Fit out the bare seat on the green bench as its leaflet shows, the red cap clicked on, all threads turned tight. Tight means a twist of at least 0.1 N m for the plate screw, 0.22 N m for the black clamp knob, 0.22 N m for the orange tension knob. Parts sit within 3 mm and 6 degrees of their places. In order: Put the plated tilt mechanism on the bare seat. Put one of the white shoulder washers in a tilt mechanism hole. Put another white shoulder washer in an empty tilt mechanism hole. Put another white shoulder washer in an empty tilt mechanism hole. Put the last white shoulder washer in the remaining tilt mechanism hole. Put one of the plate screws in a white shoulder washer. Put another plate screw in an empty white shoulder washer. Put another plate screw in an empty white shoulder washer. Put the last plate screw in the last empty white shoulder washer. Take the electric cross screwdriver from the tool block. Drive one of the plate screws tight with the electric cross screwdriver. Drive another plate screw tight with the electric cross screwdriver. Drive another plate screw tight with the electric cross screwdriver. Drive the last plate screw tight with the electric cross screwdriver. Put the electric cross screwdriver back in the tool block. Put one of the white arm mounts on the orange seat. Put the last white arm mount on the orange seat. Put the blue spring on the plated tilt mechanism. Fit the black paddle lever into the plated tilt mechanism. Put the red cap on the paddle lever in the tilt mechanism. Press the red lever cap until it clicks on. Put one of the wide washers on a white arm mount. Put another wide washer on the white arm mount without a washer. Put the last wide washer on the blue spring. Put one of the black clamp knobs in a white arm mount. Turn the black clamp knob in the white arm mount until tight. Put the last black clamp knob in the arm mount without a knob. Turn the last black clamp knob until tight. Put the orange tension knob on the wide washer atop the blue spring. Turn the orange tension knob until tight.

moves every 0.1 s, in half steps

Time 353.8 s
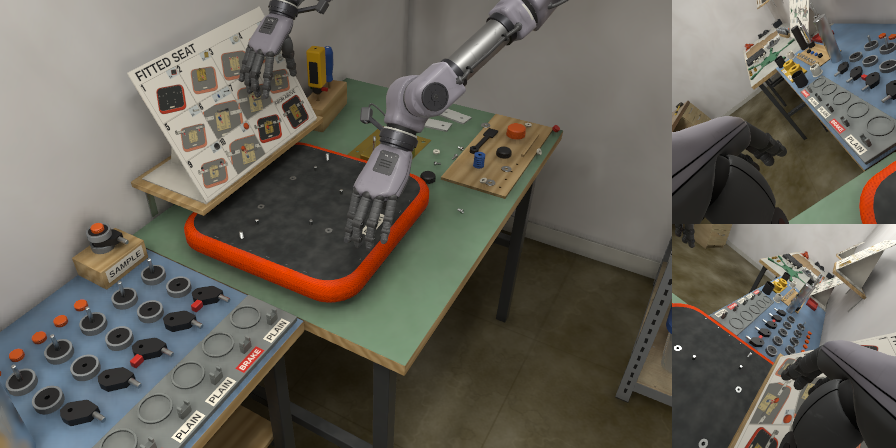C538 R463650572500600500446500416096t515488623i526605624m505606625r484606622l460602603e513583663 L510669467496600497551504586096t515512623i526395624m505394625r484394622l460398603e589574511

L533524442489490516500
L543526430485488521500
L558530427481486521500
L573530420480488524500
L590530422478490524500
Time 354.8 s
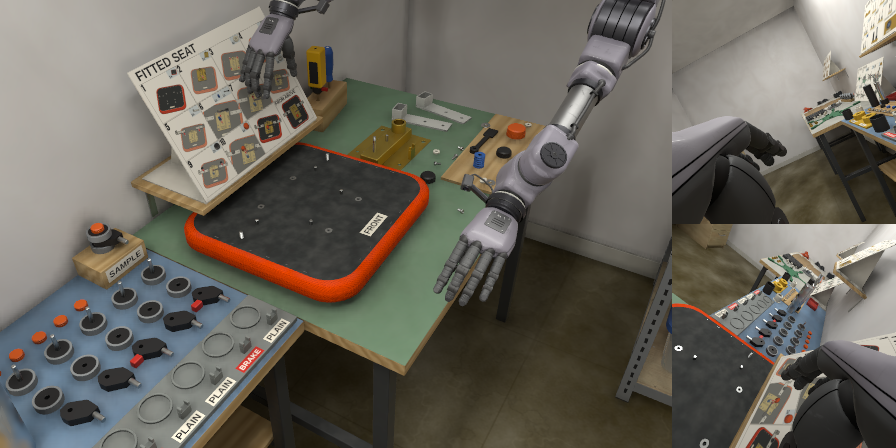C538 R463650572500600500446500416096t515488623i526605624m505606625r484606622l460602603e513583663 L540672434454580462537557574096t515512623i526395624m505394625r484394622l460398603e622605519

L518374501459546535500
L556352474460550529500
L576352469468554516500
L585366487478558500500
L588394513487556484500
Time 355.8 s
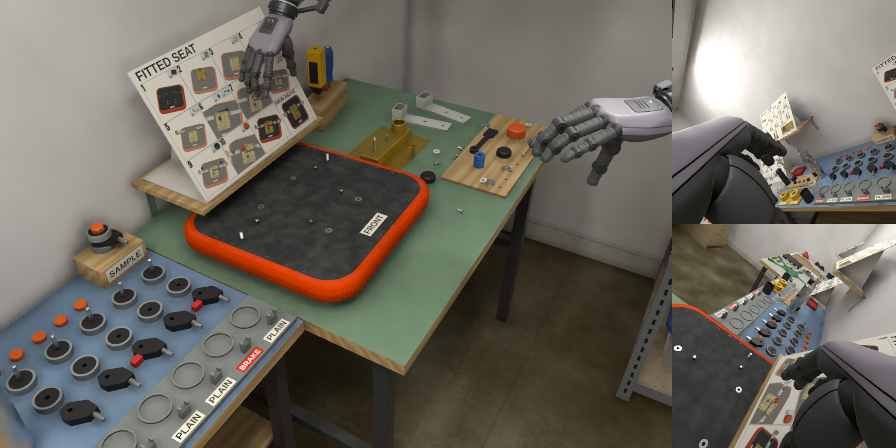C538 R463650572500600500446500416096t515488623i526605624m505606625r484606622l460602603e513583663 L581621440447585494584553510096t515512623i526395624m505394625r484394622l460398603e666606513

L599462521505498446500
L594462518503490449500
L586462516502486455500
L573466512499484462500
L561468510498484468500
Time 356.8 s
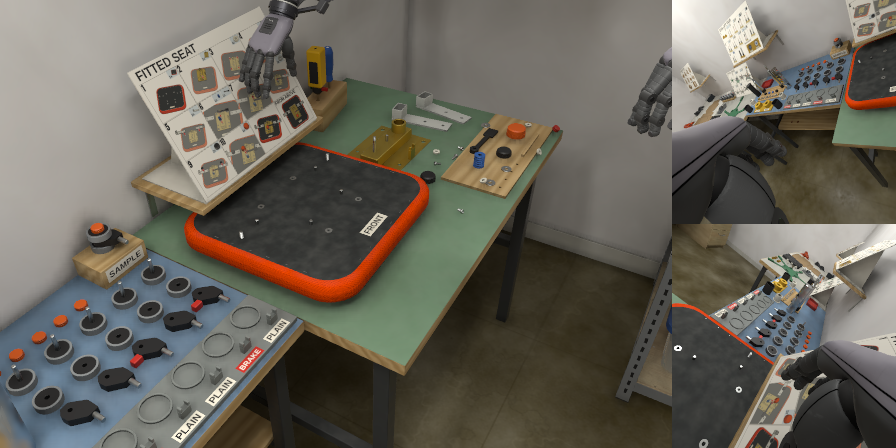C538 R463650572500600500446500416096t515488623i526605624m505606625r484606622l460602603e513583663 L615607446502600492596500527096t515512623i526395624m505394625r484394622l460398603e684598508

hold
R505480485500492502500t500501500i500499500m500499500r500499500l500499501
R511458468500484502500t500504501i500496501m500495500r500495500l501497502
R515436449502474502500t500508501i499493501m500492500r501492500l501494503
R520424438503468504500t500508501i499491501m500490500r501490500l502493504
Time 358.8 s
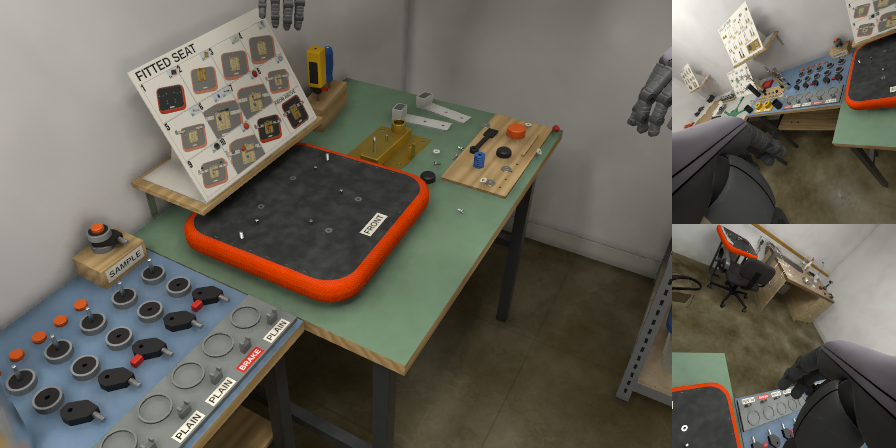C538 R476597530490599498517500401075t515502624i525591626m505592625r485592622l463592608e501596614 L615607446502600492596500527096t515512623i526395624m505394625r484394622l460398603e684598508

B497506490
B494510483
B492514476
B490519469
B488523463
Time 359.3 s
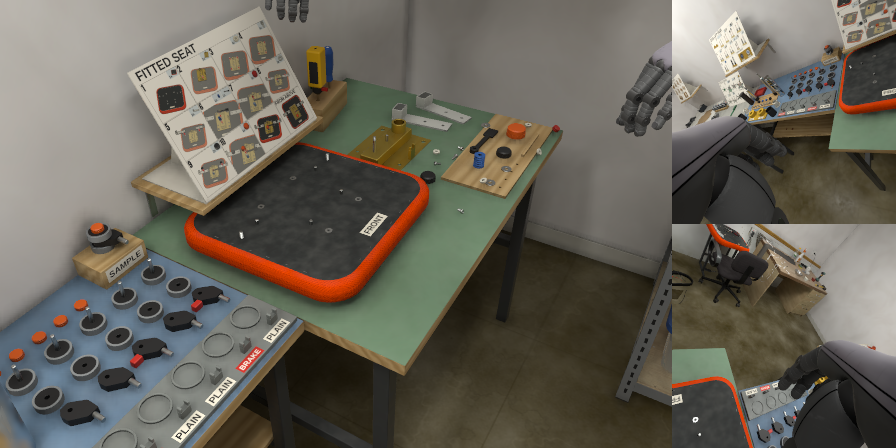C538 R479597541490599499508500400075t515502624i525591626m505592625r485592622l463592608e510596622 L611607446502600491598500519096t515512623i526395624m505394625r484394622l460398603e684598503

B487526457
B485530450
B483533445
B481537440
B480540435
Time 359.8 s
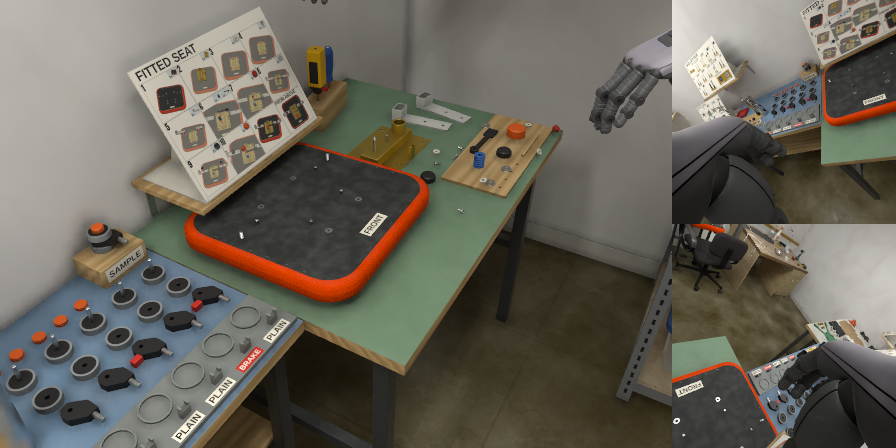C538 R492597565490599501488500401075t515502624i525591626m505592625r485592622l463592608e537596638 L601608446500600491600500499096t515512623i526395624m505394625r484394622l460398603e685598488

B480543430
B479545426
B478546424
B477548421
B476551417
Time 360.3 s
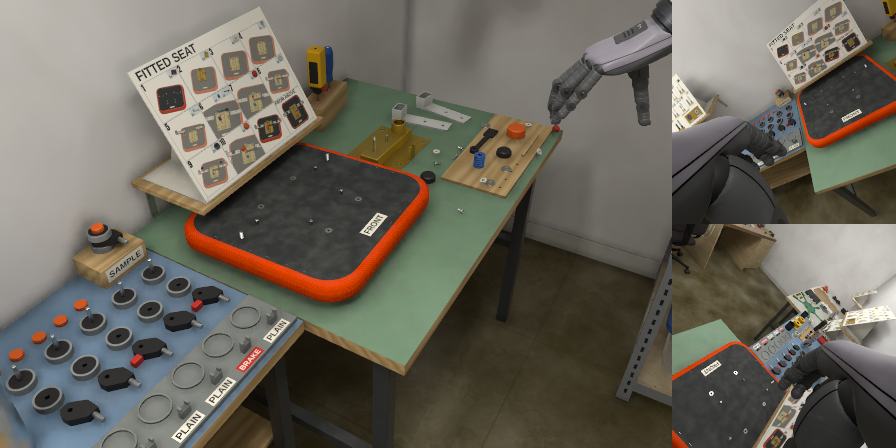C538 R517597595490599504460500408075t515502624i525591626m505592625r485592622l463592608e579596651 L588607449498600492595500470096t515512623i526395624m505394625r484394622l460398603e680598466

B475552416
B475553414
B476552415
B476552415
B476551417
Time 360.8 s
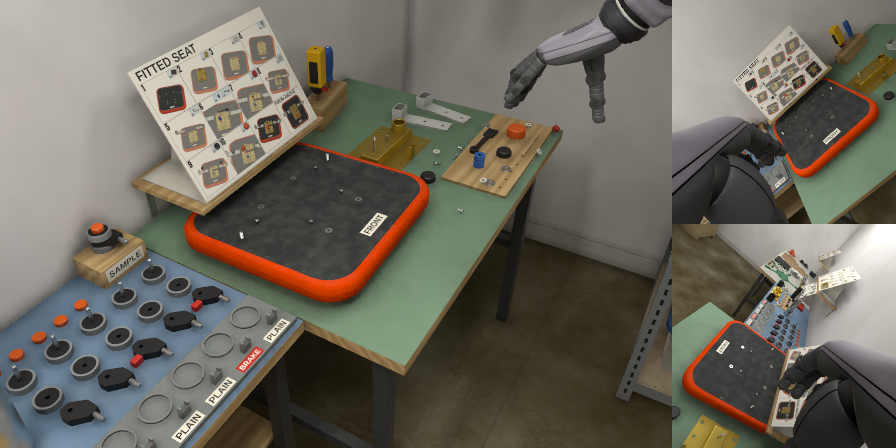C538 R553597617492599507433500425075t515502624i525591626m505592625r485592622l463592608e630596651 L575607456495600493581500442096t515512623i526395624m505394625r484394622l460398603e668598444

B476551417
B476551418
B477548422
B478546425
B478545426
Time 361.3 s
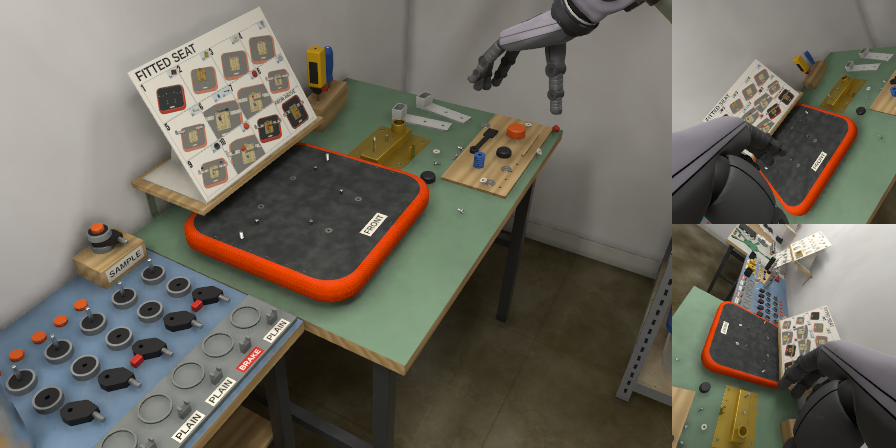C538 R592597627494599509414500448075t515502624i525591626m505592625r485592622l463592608e676596636 L566607466493600494561500420096t515512623i526395624m505394625r484394622l460398603e650598427

B480541432
B481539436
B482536441
B484532447
B485529451
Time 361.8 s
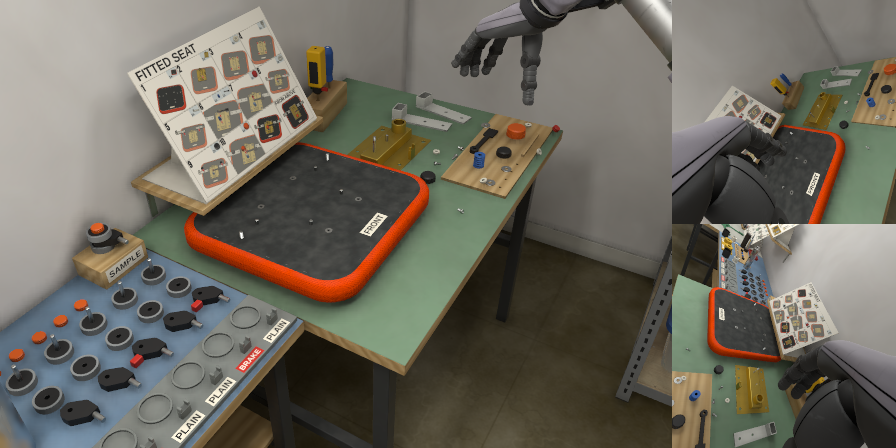C538 R623597626496599510405500469075t515502624i525591626m505592625r485592622l463592608e708596616 L561607476492600496541500409096t515512623i526395624m505394625r484394622l460398603e634598418

B487525458
B489521466
B491517471
B493513478
B495509485
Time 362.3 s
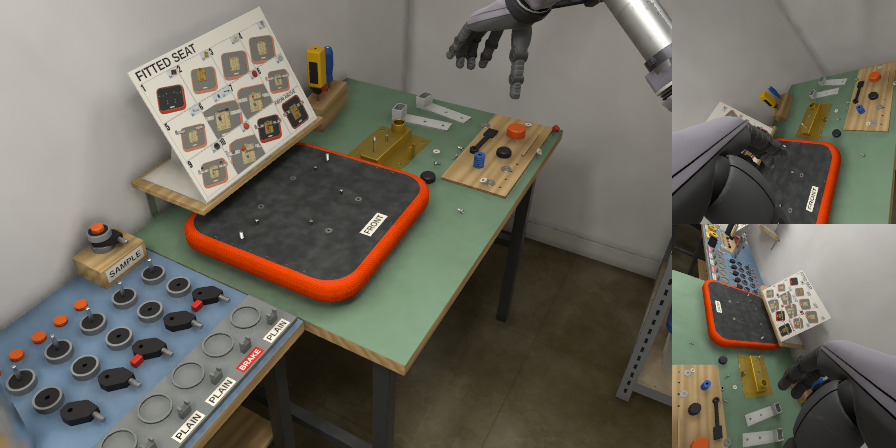C538 R638597623498599510402500480075t515502624i525591626m505592625r485592622l463592608e722596602 L559607481492600497531500405096t515512623i526395624m505394625r484394622l460398603e624598415

B497505492
hold
hold
hold
hold
hold
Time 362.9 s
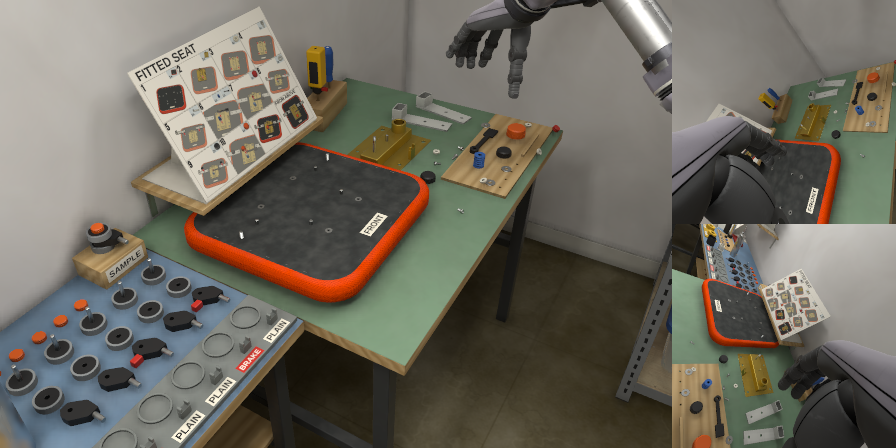C538 R639597623498599510402500480075t515502624i525591626m505592625r485592622l463592608e724596600 L559607482492600497530500405096t515512623i526395624m505394625r484394622l460398603e623598415

R500510500e500510500 L500510500e500510500
R500526500e500526500 L500526500e500526500
R500542500e502540498 L500542500e502540502
R500550500e501546496 L500550500e504546501
R500552500e503546495 L500552500e504546501
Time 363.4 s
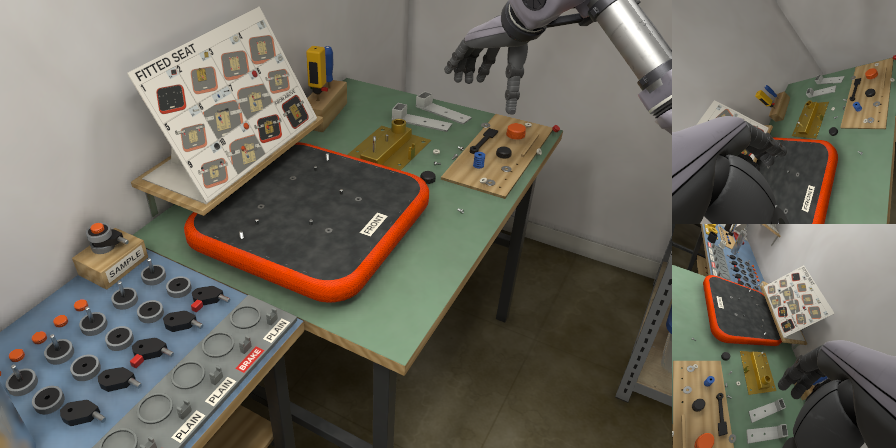C538 R639606623498599510402500480075t515502624i525591626m505592625r485592622l463592608e724603600 L559616482492600497530500405096t515512623i526395624m505394625r484394622l460398603e624606415

R500544500e502542498 L500544500e502542500
R500530500e499536504 L500530500e496536499
Re497522507 Le491522497
R500502500 L500502500
hold
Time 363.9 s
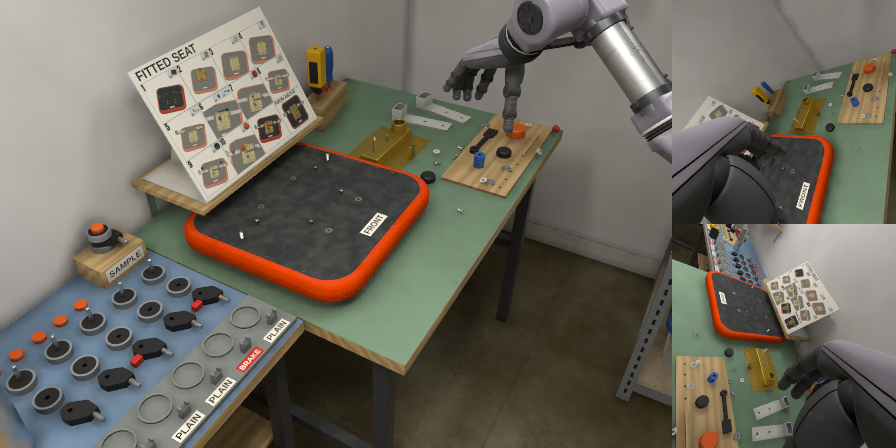C538 R639612623498599510402500480075t515502624i525591626m505592625r485592622l463592608e724611600 L559622482492600497530500405096t515512623i526395624m505394625r484394622l460398603e623613415

hold
hold
R500490500494500499500
R500480502489500498500
R501482504
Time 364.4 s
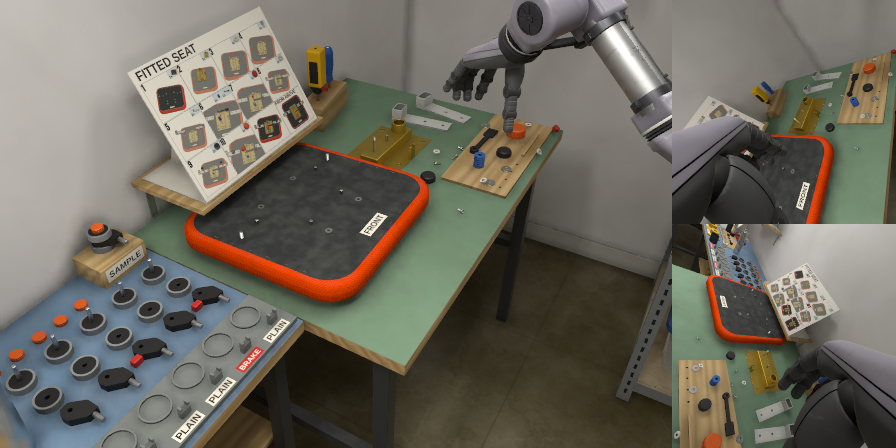C538 R639610623499600506402500480075t515502624i525591626m505592625r485592622l463592608e724609603 L559622482492600497530500405096t515512623i526395624m505394625r484394622l460398603e623613415

hold
R500500498498500500500
hold
hold
hold
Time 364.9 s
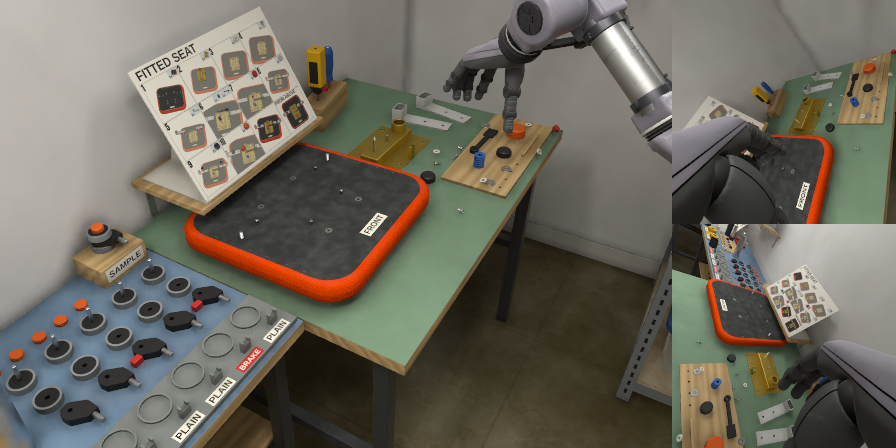C538 R639609623499600505402500480075t515502624i525591626m505592625r485592622l463592608e724608603 L559622482492600497530500405096t515512623i526395624m505394625r484394622l460398603e623613415

B502499505
B506497514
B511495524
B516494533
B520492542
